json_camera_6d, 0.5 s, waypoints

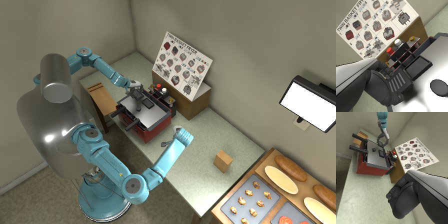R 48 150 1165, 1 62 78, -2 -78 62, 0, tips 21 44 81, 17 48 124, 6 44 75. L -211 -121 1515, -1 61 79, -72 55 -43, 52, tips 15 -14 124, 21 -80 125, 5 -81 125. Base. Camera 2139, -1 -62 -78
{"right": {"position": [0.048, 0.150, 1.165], "rotation": [-1.000, 0.021, -0.006, -0.020, -0.782, 0.623], "gripper": 0.000, "thumb": [0.021, 0.044, 0.081], "index": [0.017, 0.048, 0.124], "middle": [0.006, 0.044, 0.075]}, "left": {"position": [-0.211, -0.121, 1.515], "rotation": [0.696, 0.573, -0.432, -0.718, 0.549, -0.428], "gripper": 0.052, "thumb": [0.015, -0.014, 0.124], "index": [0.021, -0.080, 0.125], "middle": [0.005, -0.081, 0.125]}, "base": [0.000, 0.000, 0.000]}

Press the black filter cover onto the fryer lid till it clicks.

{"right": {"position": [0.048, 0.150, 1.166], "rotation": [-1.000, 0.021, -0.006, -0.020, -0.783, 0.622], "gripper": 0.000, "thumb": [0.021, 0.044, 0.081], "index": [0.017, 0.048, 0.125], "middle": [0.006, 0.044, 0.075]}, "left": {"position": [-0.135, -0.082, 1.500], "rotation": [0.690, 0.575, -0.440, -0.724, 0.547, -0.421], "gripper": 0.037, "thumb": [0.017, -0.039, 0.120], "index": [0.021, -0.064, 0.123], "middle": [0.004, -0.072, 0.123]}, "base": [0.000, 0.000, 0.000]}
